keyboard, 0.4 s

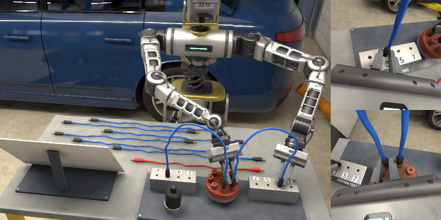R 228 855 800, 24 65 -72, -95 0 -31, 15. L 406 876 815, -40 65 -64, -85 -1 52, 15. Base. Camera 970, 0 57 82, 100 0 0

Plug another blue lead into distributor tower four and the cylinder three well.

R> x15 L> x15
